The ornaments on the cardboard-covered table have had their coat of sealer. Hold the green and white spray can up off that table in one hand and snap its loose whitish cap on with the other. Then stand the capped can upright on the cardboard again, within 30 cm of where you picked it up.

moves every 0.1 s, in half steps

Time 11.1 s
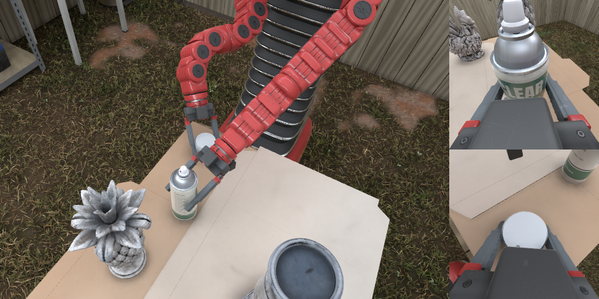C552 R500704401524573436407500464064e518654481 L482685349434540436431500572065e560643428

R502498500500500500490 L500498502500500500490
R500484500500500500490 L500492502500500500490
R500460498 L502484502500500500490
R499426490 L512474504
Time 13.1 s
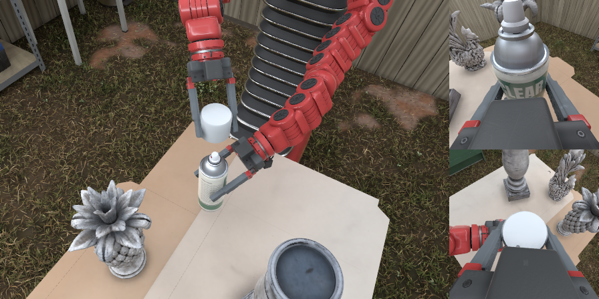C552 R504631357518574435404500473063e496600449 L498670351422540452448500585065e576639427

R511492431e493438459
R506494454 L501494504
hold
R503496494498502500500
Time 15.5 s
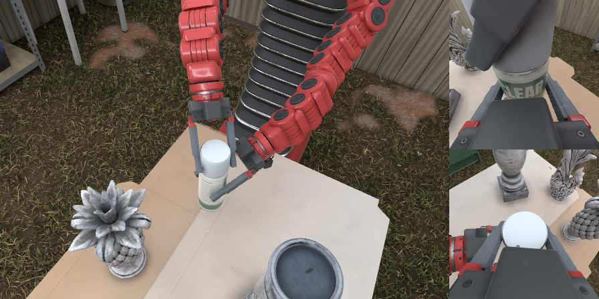C552 R504649349518572433403500474063e496603445 L498670351422540452448500585065e576639427

R501524504
R501528504
hold
hold
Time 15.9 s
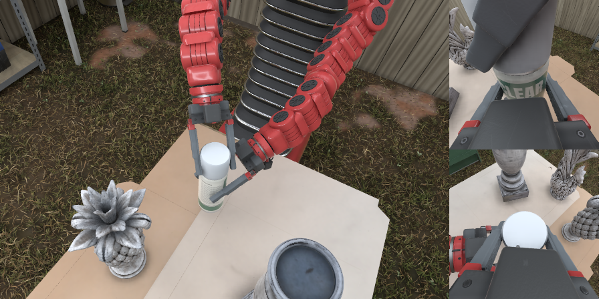C552 R504651349518572433403500475063e496605445 L498672351422541453448499586065e576639427

R501518504
hold
hold
R501500504
R501484504
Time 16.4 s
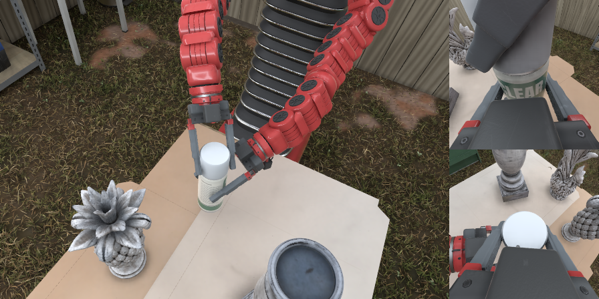C552 R504650349518572433403500474063e496605445 L498671351422540453448499586065e576639427

R503480504
R503484504
hold
hold
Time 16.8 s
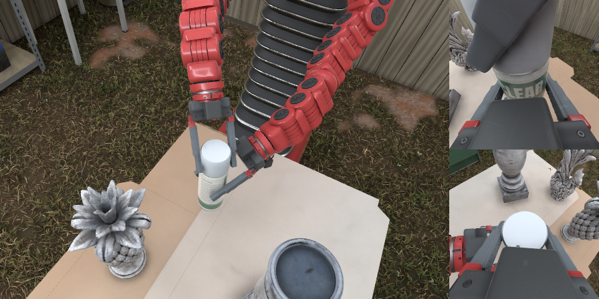C552 R505649349518572433403500474063e496604445 L498670351422540453448500586065e576638427

hold
R499492504500500500517
hold
hold
hold
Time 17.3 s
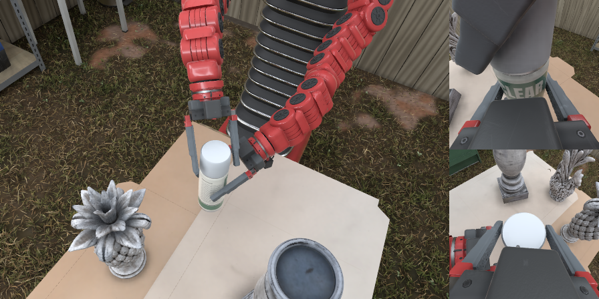C552 R504648349518572433403500474080e496604445 L498670351422540452448500585065e576639427

hold
hold
R500496516
R493488539
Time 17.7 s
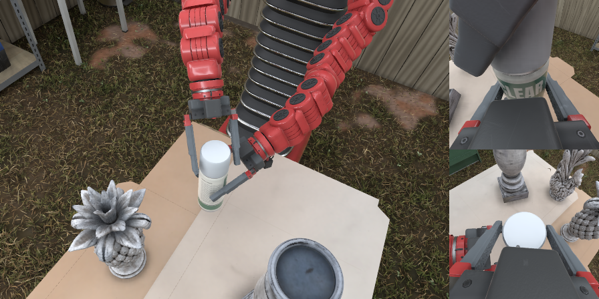C552 R504648350517572433403500474080e496604445 L498670351422540452448500585065e576639427

R483482568e498542544 L494498503500498500500
R474474589e502540559 L482506502500492500500e488498496
R465474600 L464516501500486500500
R454478601 L445526501500480500500
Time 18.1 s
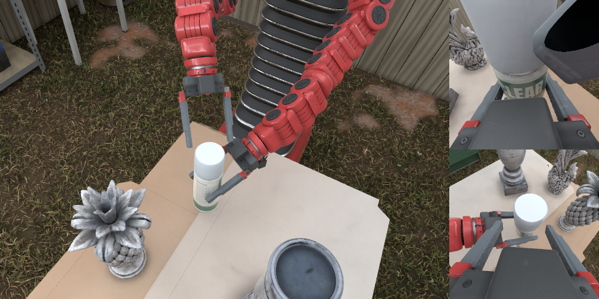C552 R500644365517572432403499475080e499612455 L494672350424540449444500583065e574638427

R449488592 L433538501500476500500
R454496573 L431548503500474498500
R465500550 L446546499500476500500
R480498528 L471540494498480500500
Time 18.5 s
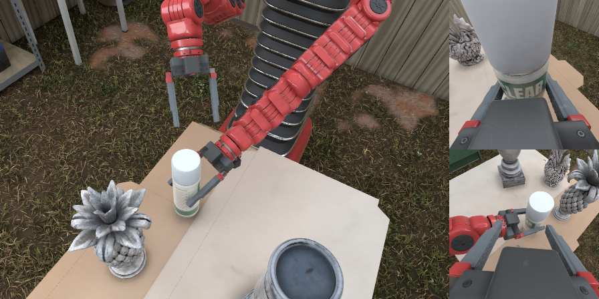C552 R492643376518571432403500475080e501617461 L482681350432540439434500575065e565634423

L491530495500488500500
R499496506 L498520500
L502512502
R500496502
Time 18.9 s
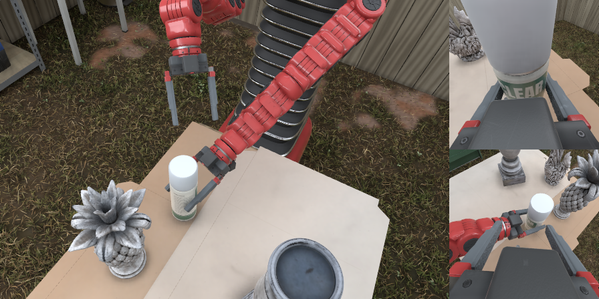C552 R492643377518572433403500474080e501617461 L482685349434540436431500572065e560635423

R500498502
hold
hold
L501500504
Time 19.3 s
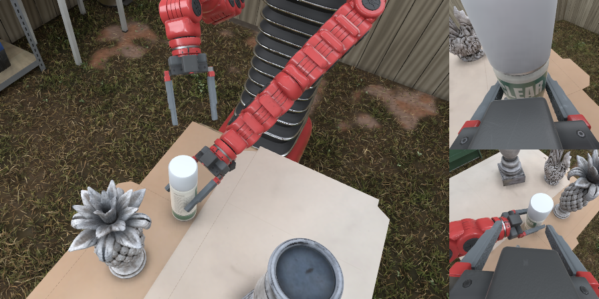C552 R491643377518572433403500474080e500617461 L482685349434540436431500572065e560635423

hold
R502496498
hold
hold
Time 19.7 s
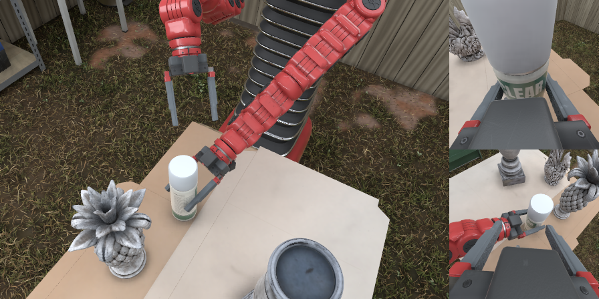C552 R492643376518572433403500474080e500617461 L482685349434540436431500572065e560635423

hold
L501502504500500500515
hold
hold
hold
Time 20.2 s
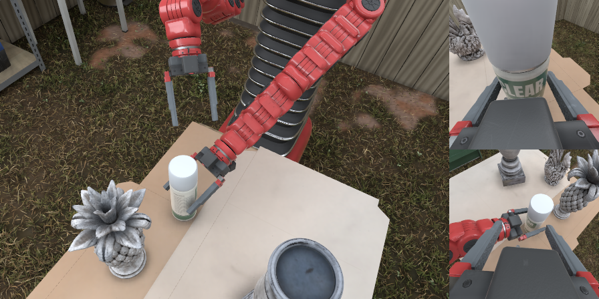C552 R492643376518572433403500474080e500617461 L482686349434540436431500572080e560636423

R502496502 L501496504
L511498511
L521502521
L534504531
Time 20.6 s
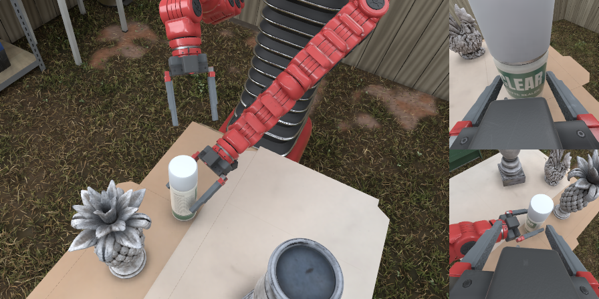C552 R492643376518572433403500474080e500617461 L484686351434540436431501572080e562634423

R502498502 L539506541
L548508549
L551510553
L548508549
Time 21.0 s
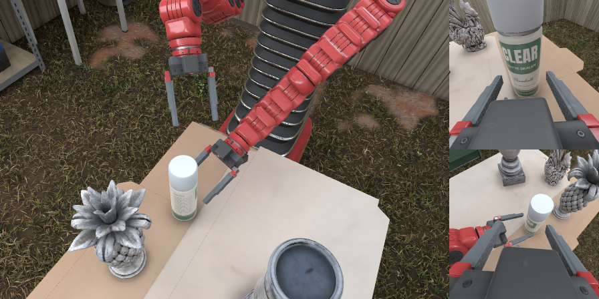C552 R492643376518572433403500474080e500617461 L492689359434540436430501572080e569630424

L536512547e519482511
L533510541e490462503
L532508534e464450499
L527502524e458454500
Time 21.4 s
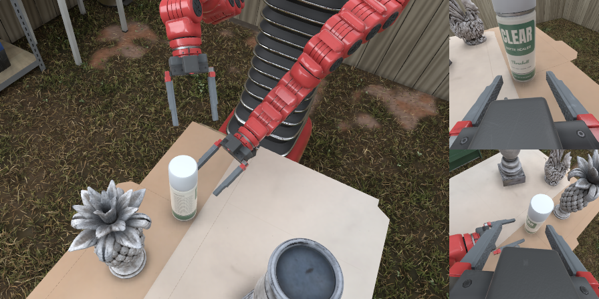C552 R492643376518572433403500474080e500617461 L498691366434540437431500572080e570624426

R500498502 L517496510e468472500
hold
L500494502500498500500
hold
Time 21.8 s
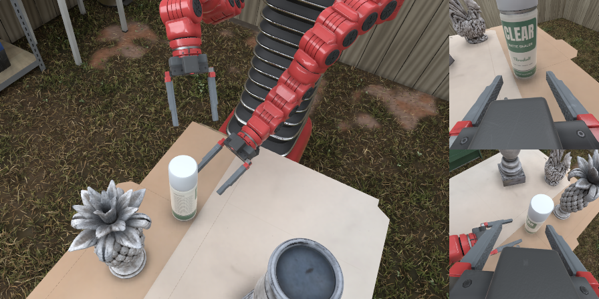C552 R492643376518572433403500474080e500617461 L500691367434540436431500572080e566620426

R502496502
R502496502
hold
hold
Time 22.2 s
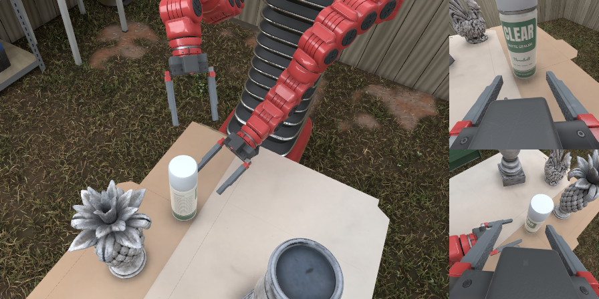C552 R492643376518572433403500474080e500617461 L500691367434540436430500572080e566620427

hold
hold
hold
hold
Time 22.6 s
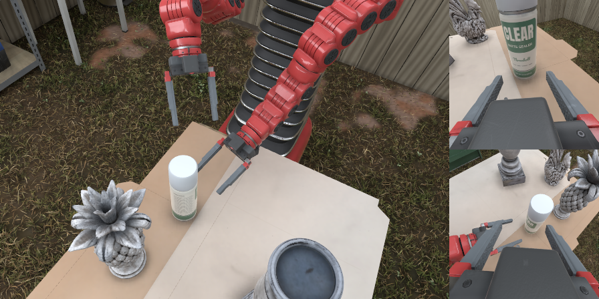C552 R492643376518572433403500474080e500617461 L500691367434540436430500572080e566620427

hold
hold
hold
hold
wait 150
done
